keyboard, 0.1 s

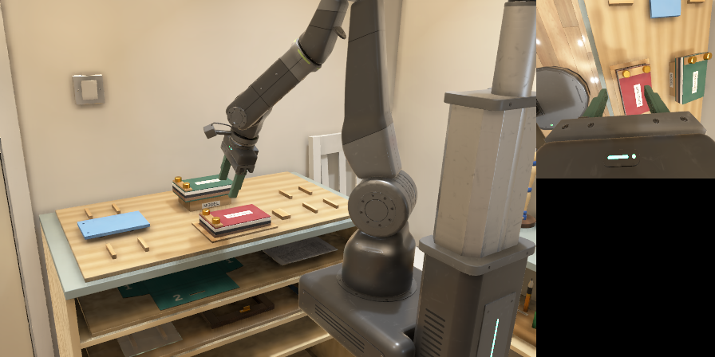R -96 381 1131, -29 93 22, -40 -33 86, 66. Base. Camera 550, 0 31 95, 100 -1 0

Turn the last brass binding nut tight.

esc
